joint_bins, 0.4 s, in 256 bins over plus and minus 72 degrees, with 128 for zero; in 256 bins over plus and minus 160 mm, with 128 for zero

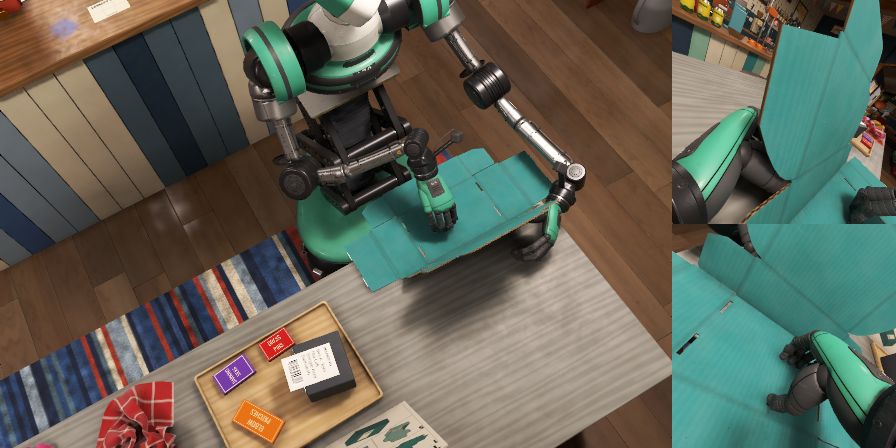R joints 42 11 -49 110 5 -101 53, 475 5 878, 0 1 -100, 100 -5 0, 55, tips 15 12 125, 21 82 126, 4 81 125, -12 82 122, -28 84 109. L joints 55 11 -6 44 89 -72 -12, 646 93 914, -23 -91 -34, -95 28 -11, 50, tips 16 -13 124, 21 -77 126, 4 -78 125, -12 -78 122, -27 -80 109. Torso joints 230. Base. Camera 1087 -487 2395, -43 15 -89, 49 87 -9

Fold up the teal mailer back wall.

128 128 128 128 128 128 128 156 128 128 128 128 128 128 128 128 128 128 128 128 128 128 128 131 127 128 120 128 129 127 128 126 126 129 128 128 128 128 128 128 128 128 128 128 128 128 128 128 128 128
